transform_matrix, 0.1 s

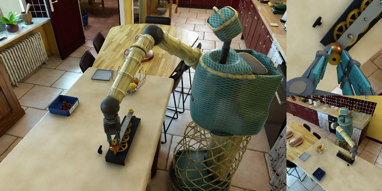R 705 324 175, 1 1 -100, -100 -8 -1, 25. Base. Camera 615 1070 1037, -7 -79 -61, -100 9 0
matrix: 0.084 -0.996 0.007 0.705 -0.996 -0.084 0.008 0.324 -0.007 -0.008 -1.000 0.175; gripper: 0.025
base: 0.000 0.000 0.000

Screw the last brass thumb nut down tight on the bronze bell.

matrix: 0.281 -0.960 0.006 0.705 -0.960 -0.281 0.000 0.325 0.002 -0.006 -1.000 0.175; gripper: 0.037
